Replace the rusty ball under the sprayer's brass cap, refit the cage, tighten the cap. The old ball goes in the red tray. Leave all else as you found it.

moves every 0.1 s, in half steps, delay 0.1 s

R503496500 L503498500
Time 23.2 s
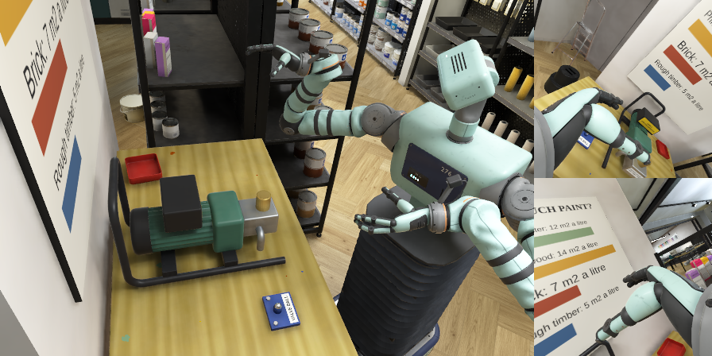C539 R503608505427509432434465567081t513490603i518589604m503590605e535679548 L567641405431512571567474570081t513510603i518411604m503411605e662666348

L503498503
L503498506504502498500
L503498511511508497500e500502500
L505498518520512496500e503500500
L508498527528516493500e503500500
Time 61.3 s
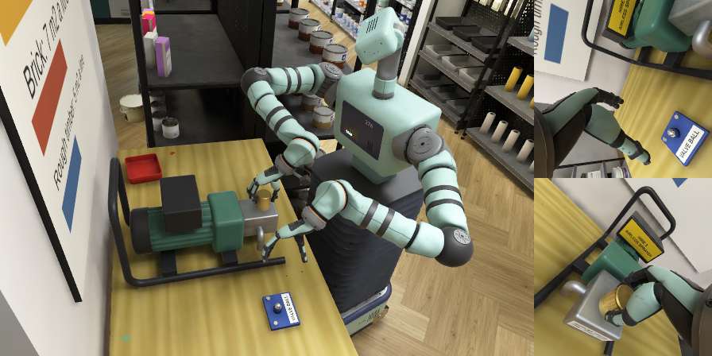C539 R512695464500600499400500491040t513513605i520565606m506568606e501635531 L525693408496592462599508510081t513510603i520411604m506410605e619664400

R503496503501496499500t500513497i499491498m499491497
R502492504501480499500t501522494i498486497m499486496
R502486504500458500500t502524493i498485497m499485496
R502482504500434500500i499484497
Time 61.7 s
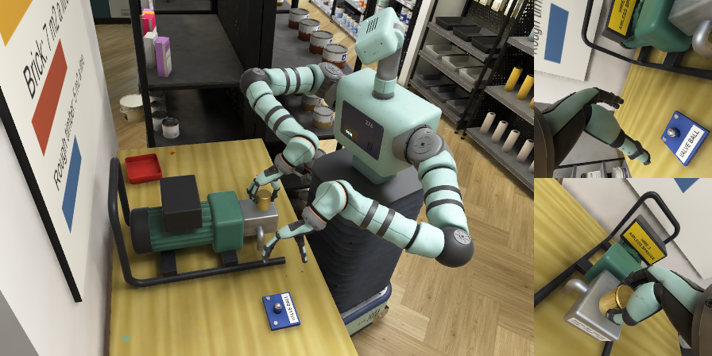C539 R512695464500600500402500480037t514516604i520564605m505566605e500636533 L525693407496592462599508510081t513510603i520411604m506410605e619664400

R502484504500416500500t501524493
R502486504497408500500
R503486503497404500500i498486497
R503486503499404501500
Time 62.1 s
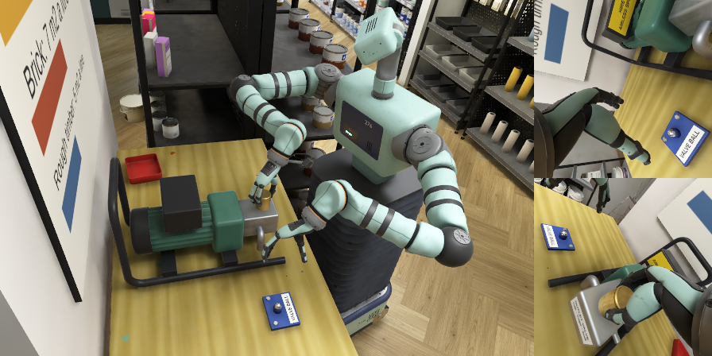C539 R512694464501600501433501426036t514515605i521563606m505565605e492649546 L525693407496592462599508510081t513510603i520411604m506410605e619664400

R502488504497406500500
R500488503499406499500
R501488501500406500500t499526493m501488497
R500488500499404499500
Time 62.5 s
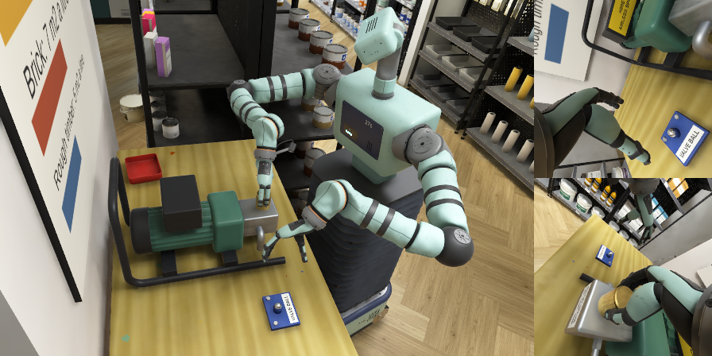C539 R512694465500600501499501400036t515515605i520562606m505564605e489659557 L525693408496592462599508510081t513510603i520411604m506410605e619664400

R500488500499404499500
R500490500499406499500
R501490499501406499500
R501488499501406499500
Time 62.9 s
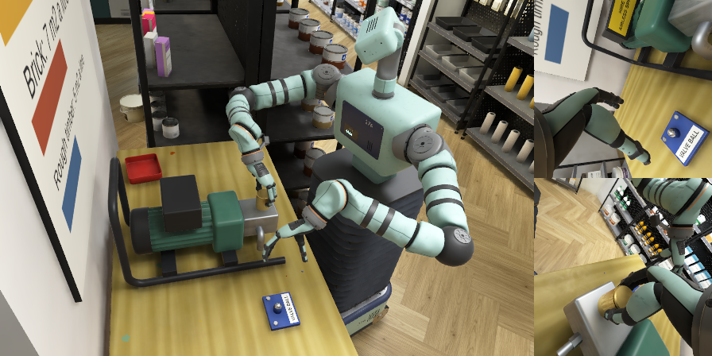C539 R512694465500600500565501424036t515515605i520562606m506564606e491664553 L526693408496592462599508510081t513510603i520411604m506410605e619664400

R504488498501408499500
R504488498500424500500t497526492
R504488498500446500500
R504488498500470500500
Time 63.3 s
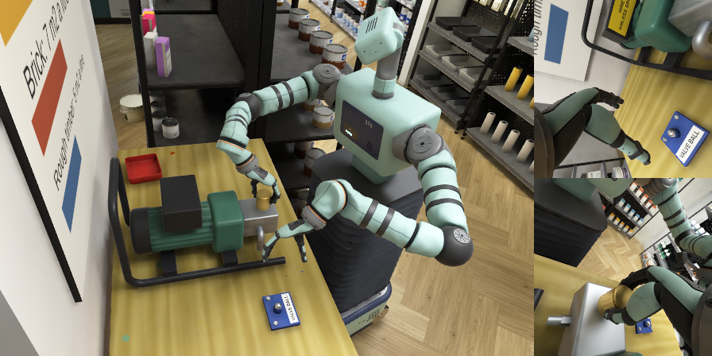C539 R511694465500600500597500476036t516515605i520563606m506564606e496662540 L525693408496592462599508510081t513510603i520411604m506410605e619664400

hold
hold
R503496500t496520495i499490498m499491498
R504496498t498507499i500496499m500497499
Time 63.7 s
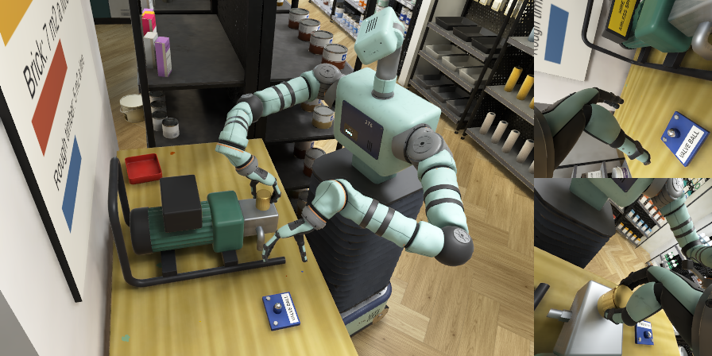C539 R511694465500600500599500484036t516515605i520563606m506564606e498661536 L525693408496592462599508510081t513510603i520411604m506410605e619664400

R506496497t500499500i500501500m500501500
R506500497501502499500t500499500m500501500
R504500498501520499500t499499500i499502500m500502500
R503498500500542500500t499499500i499503500m500503500
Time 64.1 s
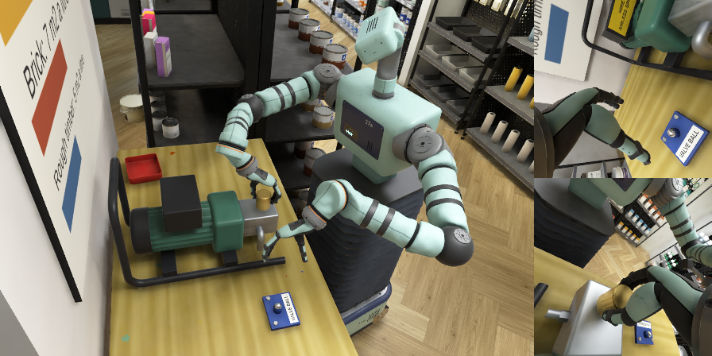C539 R512695464500600500598500481041t517511605i521564606m506565606e498661536 L526693408496592462599508510081t513510603i520411604m506410605e619664400

R503498503500566500500t498496500i500506500m500506500
R503498506501584499500t497495500i500506500
R503498506500592500500t497497500i500504500m500502500
R502498504500594500500t498500500i500501500
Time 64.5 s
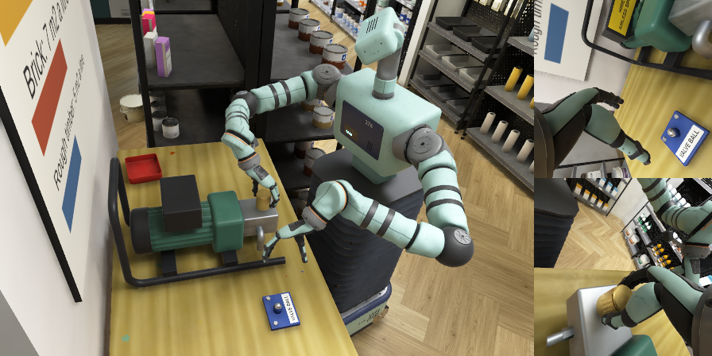C539 R512695464500600501574501433051t515507605i520570606m506571606e493664547 L526693407496592462599508510081t513510603i520411604m506410605e619664400

R500496503499594499500
R501496501499594499500m499500500
R501496501499594499500t500501500e495472509
R501496501500594500500
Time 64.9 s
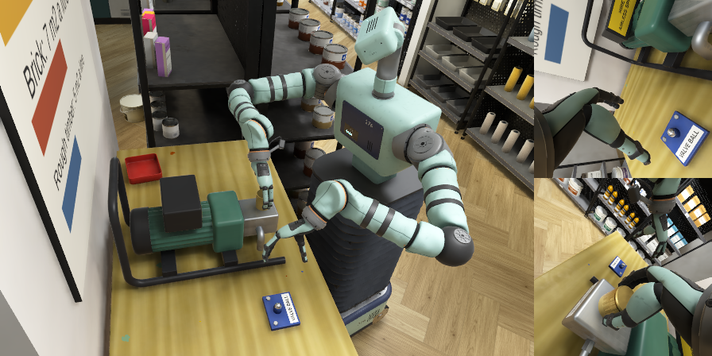C539 R512695464500600501521501402051t513507605i520571606m506571606e489659557 L526693408496592462599508510081t513510603i520411604m506410605e619664400

R501496501500594500500
R501496501499596501500
R501496501499596501500
R501496501500596500500
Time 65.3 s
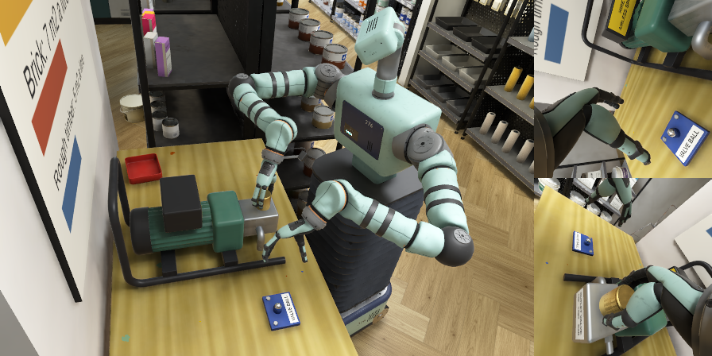C539 R512695464500600500451501413051t513508605i520571606m505571606e490651552 L525693408496592462599508510081t513510603i520411604m506410605e619664400

R501496501500596500500
R501496501500592500500t499501500i500498500m500497500
R501496501501574501500t499504500i500496500m500495500
R500494503501554501500i500496500m500494500
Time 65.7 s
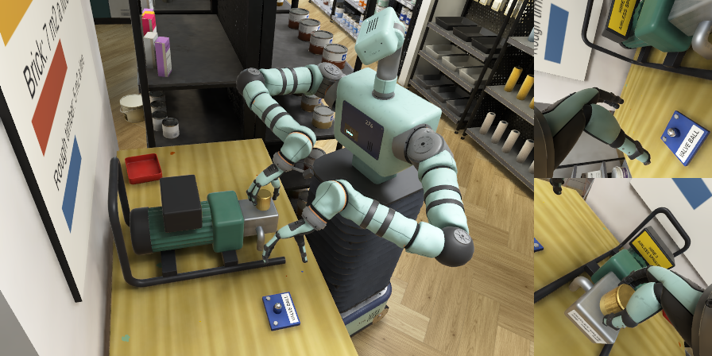C539 R512695464500600499404500473049t513508605i520570606m505569606e497639537 L526693407496592462599508510081t513510603i520411604m506410605e619664400

R500496503500530500500i500495500m500497500
R502496504t500504499i500494499m500499499
Rt500504500i500494500
Rt500504500i500499500
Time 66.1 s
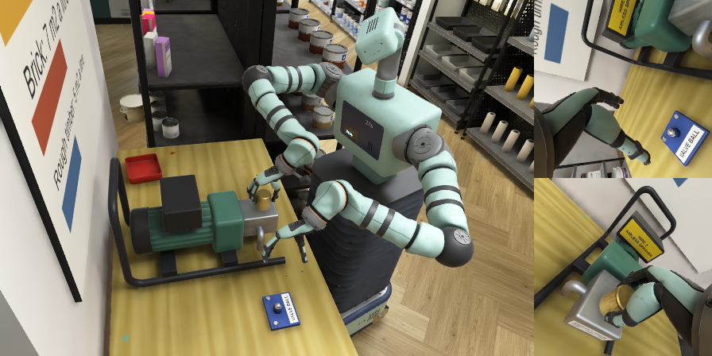C539 R512695464500600500400500491041t512513605i521565605m505568606e502633531 L525693407496592462599508510081t513510603i520411604m506410605e619664400

R503496503500496500500t500501500i499499500
R503492503500480500500t501510499i499494499m500494499
R502488504500460500500t501518496i498488498m500489498
R502486504500434500500t501518496
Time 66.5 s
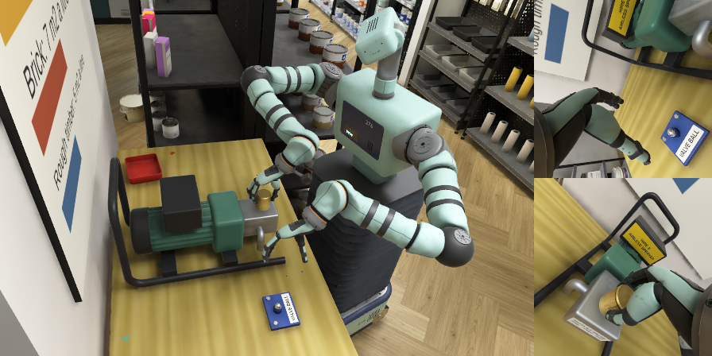C539 R512695464500600500401500485039t513515605i520565606m505568605e501634533 L526693407496592462599508510081t513510603i520411604m506410605e619664400

R502484504500414500500t501520495i499487497m500489497
R502484504499408499500t501522494i499486497m500488497
R502486504497406500500t501524493m500488496
R503488503497404500500
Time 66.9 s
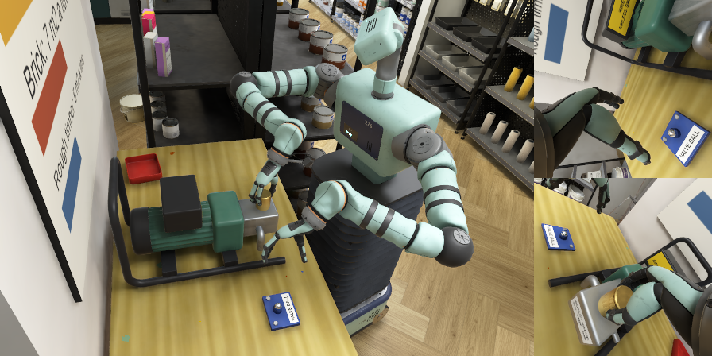C539 R512694464501600501433501426037t513515605i520563606m505566606e492646546 L525693407496592462599508510081t513510603i520411604m506410605e619664400

R501488501499404501500
R501488501499406501500
R500488500499406499500
R500488500499406499500
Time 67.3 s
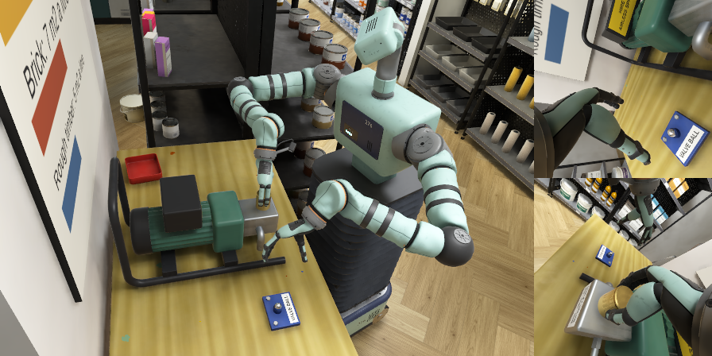C539 R512694465500600501499501400037t514515605i520563606m505565605e489656557 L525693408496592462599508510081t513510603i520411604m506410605e619664400

R500488500499406499500
R501488499500404497500
R501488499500404497500t498525493m500490497
R504488498500406500500
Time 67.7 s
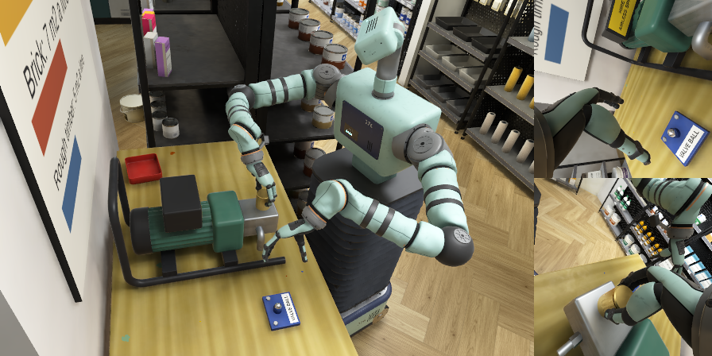C539 R512694465500600501558501419036t515515605i521563606m505565605e491662553 L525693408496592462599508510081t513510603i520411604m506410605e619664400

R506494500500408500500
R506492500500424500500
R504490501501446499500
R506490503501470499500
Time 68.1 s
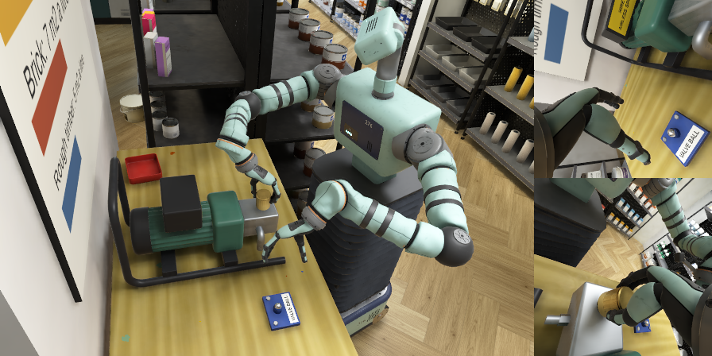C539 R511693464500600500597500476036t512515605i521563605m505565605e496660540 L525693407496592462599508510081t513510603i520411604m506410605e619664400

hold
R506494503500498500500
hold
hold
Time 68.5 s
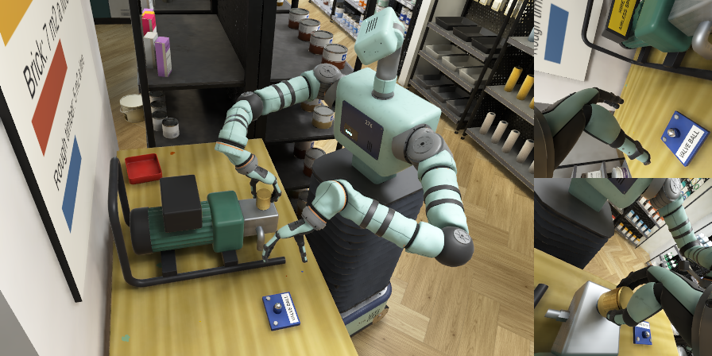C539 R511693464500600500599500484036t511515604i521563605m505565605e498659536 L525693408496592462599508510081t513510603i520411604m506410605e619664400

R506486503
R506476503
R503460503
R502448504t504524493m500488496
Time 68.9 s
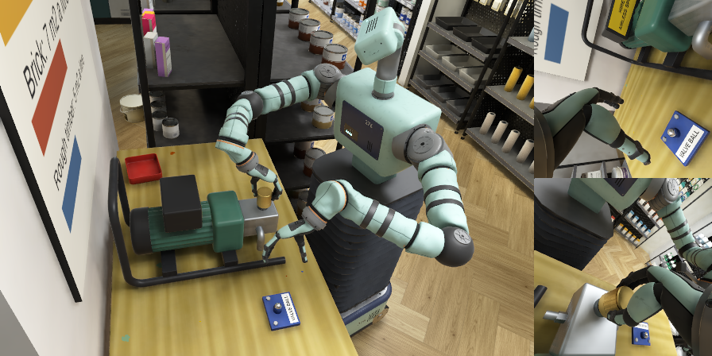C539 R512691464500600500599500484036t511516604i521563605m505566605e498658536 L525693407496592462599508510081t513510603i520411604m506410605e619664400

R499444513500504500500
R495448523500510500500
R488466540500518500500
R481484556500524500500
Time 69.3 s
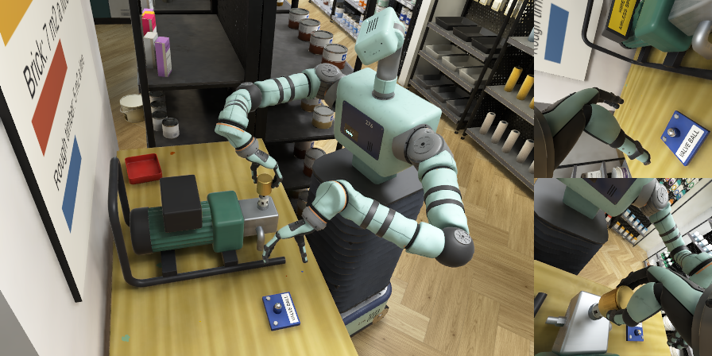C539 R511679467500600500598500479036t512515604i521563605m505565605e496652538 L526693407496592462599508510081t513510603i520411604m506410605e619664400

R476500568500530500500
R474510576500536500500
R475520575501536499500
R478528569501536499500
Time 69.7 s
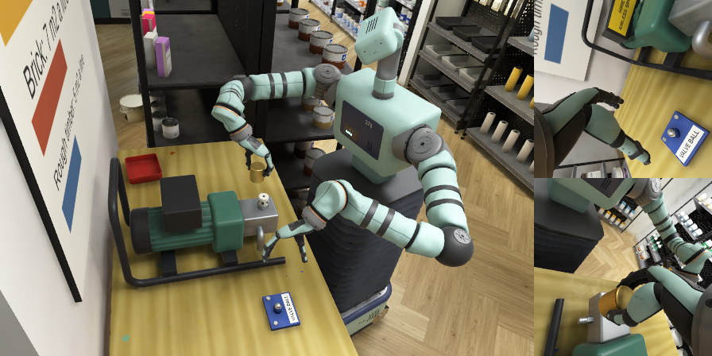C539 R505681482500600500590500456036t512515604i521563605m505565605e489654557 L525693408496592462599508510081t513510603i520411604m506410605e619664400

R480540560501536499500
R483550552500536500500
R484558547500536500500
R485562546500536500500
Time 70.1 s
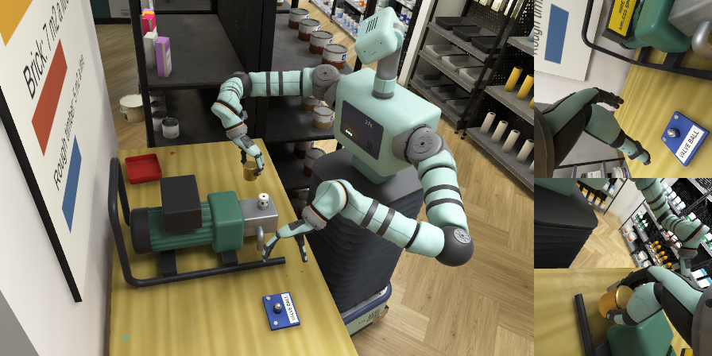C539 R500692494500600500574500433036t512515604i521563605m505565605e488661577 L525693408496592462599508510081t513510603i520411604m506410605e619664400

R485562546500536500500
R487562545500536500500
R487562545500536500500
R488562543500536500500
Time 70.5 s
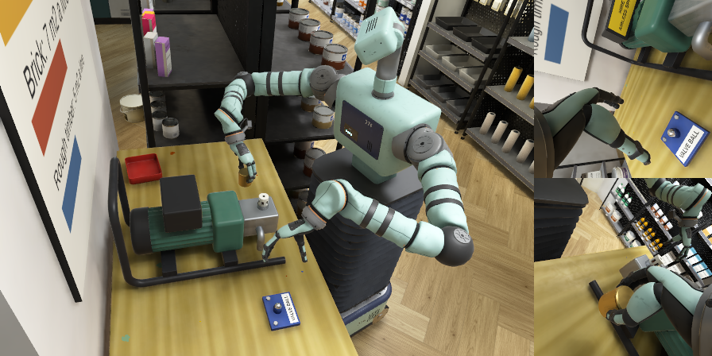C539 R497707504500600500552500415036t512515604i521563605m505565605e491668593 L525693408496592462599508510081t513510603i520411604m506410605e619664400

R489560539500532500500
R490558532500524500500
R494552522501516501500
R498542511501510501500
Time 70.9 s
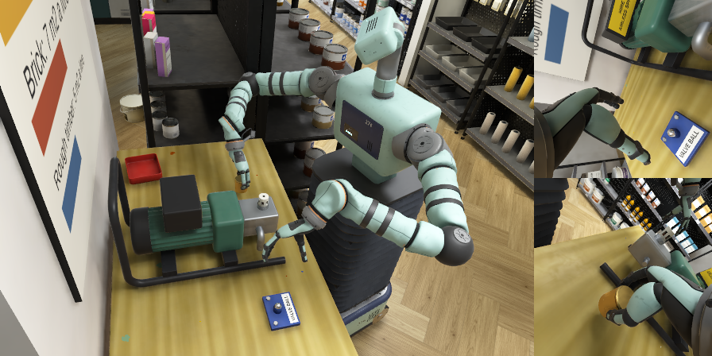C539 R494721512501600500532500405036t512515604i521563605m505565605e496673604 L525693408496592462599508510081t513510603i520411604m506410605e619664400

R502528504
R501514501
R503502500
R503496500m500489497
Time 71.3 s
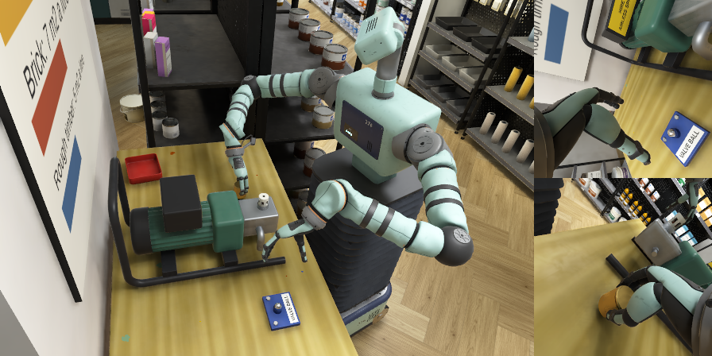C539 R493728513500600501529500404036t512515604i521563605m505565605e498677605 L525693408496592462599508510081t513510603i520411604m506410605e619664400

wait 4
R503494500
hold
R501494499
hold
hold
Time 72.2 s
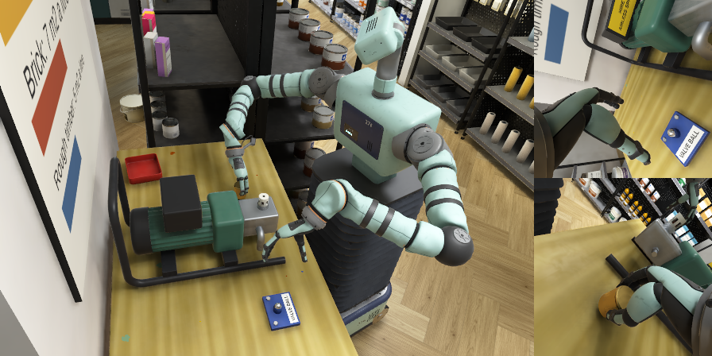C539 R493728512500600500530500404036t512515604i521563605m505565605e498677605 L525693408496592462599508510081t513510603i520411604m506410605e619664400

hold
R504498501
R504502501
R501506501
R501506501
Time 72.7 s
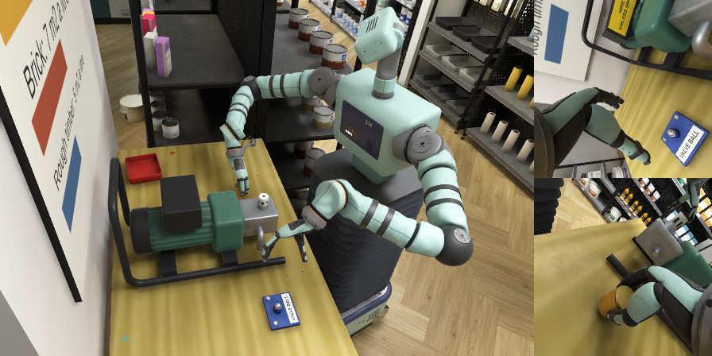C539 R494729512500600500530500404036t512515604i521563605m505565605e498678605 L525693408496592462599508510081t513510603i520411604m506410605e619664400

R501506501
R501506501
R501506501
R501494501
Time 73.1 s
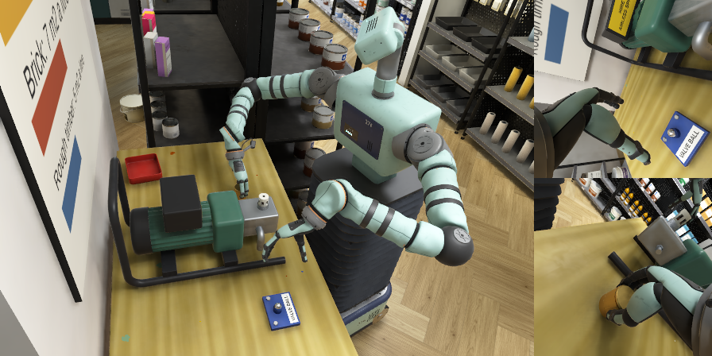C539 R494731512500600500530500404036t512515604i521563605m505565605e499679605 L525693408496592462599508510081t513510603i520411604m506410605e619664400

hold
hold
hold
hold
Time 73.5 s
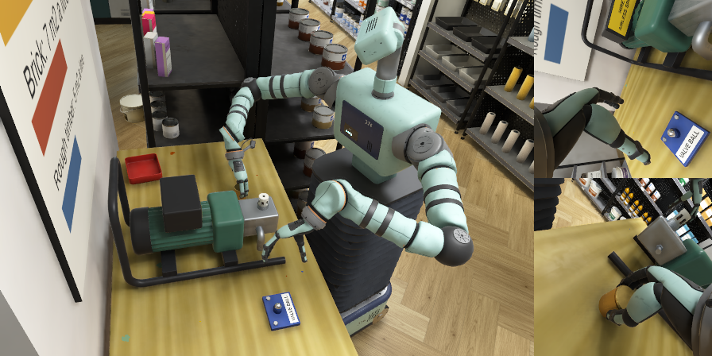C539 R493730512500600500530500404036t512515604i521563605m505565605e498679605 L525693408496592462599508510081t513510603i520411604m506410605e619664400

hold
R501498501t502517496i498491498m500492498
Rt501505500i499497500m500498500
Rt500499500i500501500m500501500
R501496501t500499500i500501500m500501500
R501490501t500499500i500502500m500502500
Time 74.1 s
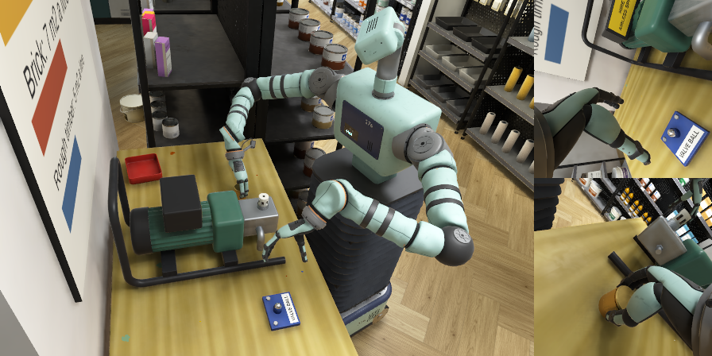C539 R493730512500600500530500404039t512514605i521564606m505566605e498679605 L525693408496592462599508510081t513510603i520411604m506410605e619664400

R501482501t500498500i500502500m500502500
R503468500t500493500i500506500m500506500
R504454498t500496500i500503500m500504500
R508442491499500501500t500493500i500507500m500508500
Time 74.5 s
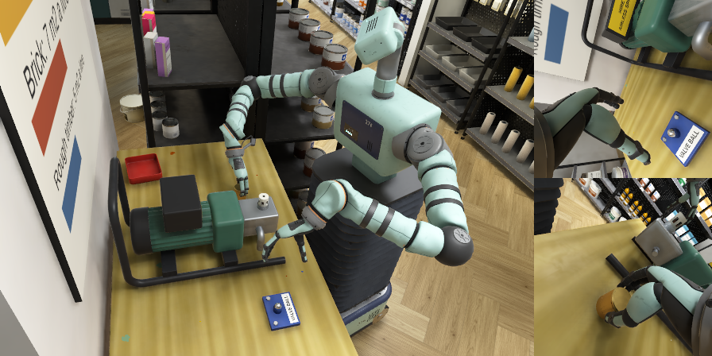C539 R493727512500600501529501404045t512511605i521567606m505570605e498677605 L525693408496592462599508510081t513510603i520411604m506410605e619664400

R510432483497502506500t500498500i499503500m500503500
R520428469496502510500t500498500i499503500
R526426459496502513500t501500500m500497500
R529424450497502516500t501504500i500500499m500498500
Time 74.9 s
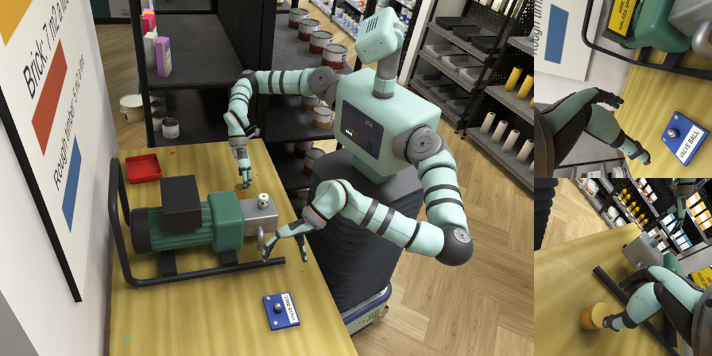C539 R496713508495600499528500404055t512506605i520572606m505575605e495670603 L525693408496592462599508510081t513510603i520411604m506410605e619664400

R531422448495502517500t500501500m500498500
R533424446495502517500t500505500i500499500m500498500
R533428443495504517500t500510499i500496500m500494499
R535438437495504517500t500501500i500498500m500499500
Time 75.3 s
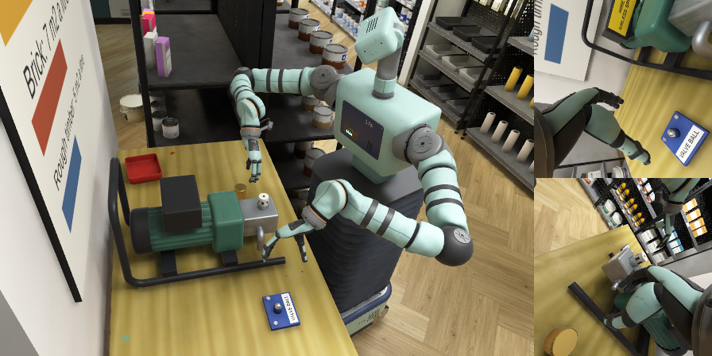C539 R502697496483598496527501404052t513508605i520572605m505573605e490663591 L525693408496592462599508510081t513510603i520411604m506410605e619664400

R539450433492502517500i500498500m500499500
R542462427492502517500
R545472424495502517500t500499500m500499500
R540480429497502516500
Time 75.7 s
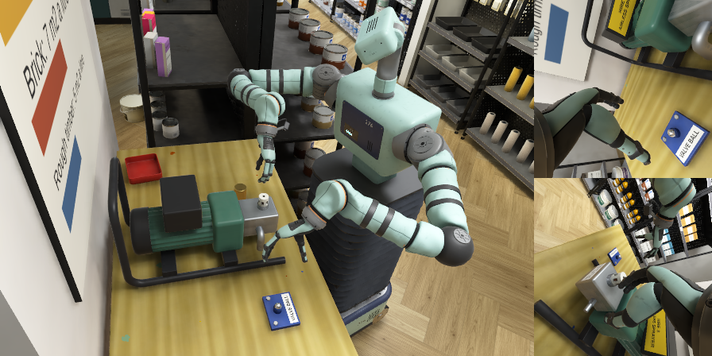C539 R508687483471596493524500403047t513510605i520569605m505570605e487657572 L525693408496592462599508510081t513510603i520411604m506410605e619664400

R535486440495502514500m500499500
R525492461495502509500e512506446
R516494477496502504500
R508496491
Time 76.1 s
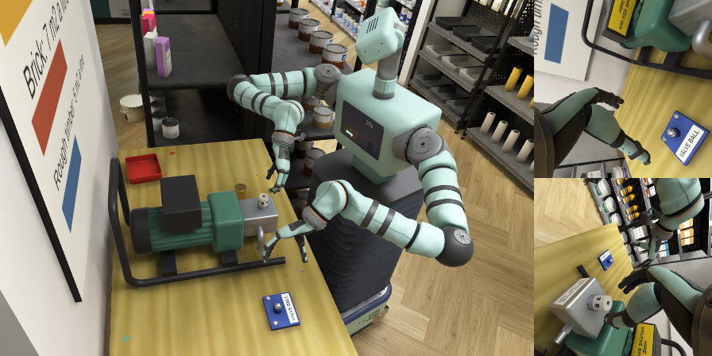C539 R516683468460591491522501403047t513510605i520569605m505569605e489654555 L526693407496592462599508510081t513510603i520411604m506410605e619664400

hold
hold
hold
hold
hold
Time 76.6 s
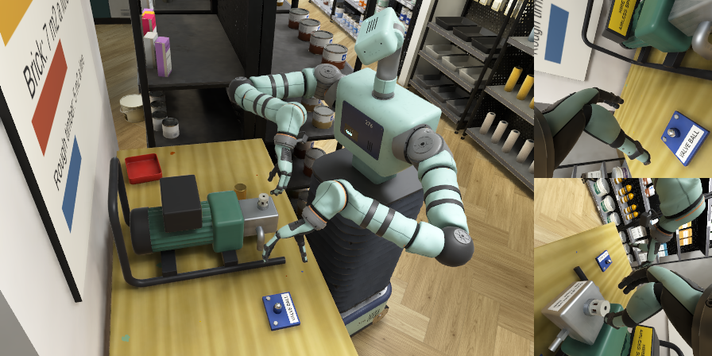C539 R517683466459591490522500402047t513510605i520569605m505569605e490654553 L526693408496592462599508510081t513510603i520411604m506410605e619664400

R499498504
hold
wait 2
R499502501i500499500m500499500
R496506502t500501500i500498500m500498500
